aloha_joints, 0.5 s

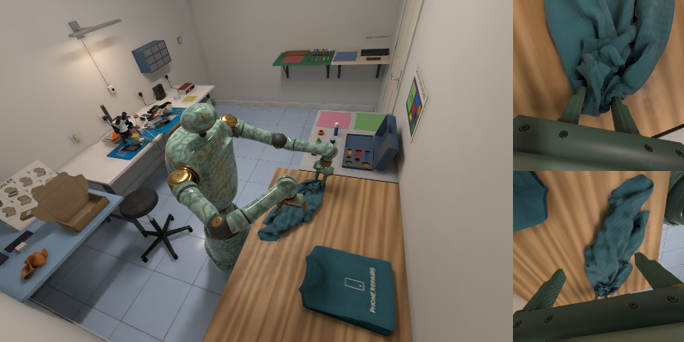R joints 93 34 -76 87 -120 108 112, 539 -128 1022, -1 26 -96, -100 4 2, 110. L joints 71 13 -32 31 92 -121 -76, 607 239 843, -18 -28 -94, -85 53 0, 40. Torso joints 310. Base. Camera 742 -780 1884, -35 66 -67, 93 35 -14
[1.238, 0.233, -0.552, 0.539, 1.614, -2.114, -1.323, 0.37, 1.626, 0.587, -1.330, 1.527, -2.088, 1.882, 1.950, 1.00, 0.310, 0.000, 0.000, 0.000]

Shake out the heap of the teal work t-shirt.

[1.177, 0.380, -0.538, 0.985, 1.852, -2.397, -0.722, 0.37, 1.598, 0.528, -1.335, 1.487, -2.108, 1.848, 1.986, 0.91, 0.310, 0.000, 0.000, 0.000]
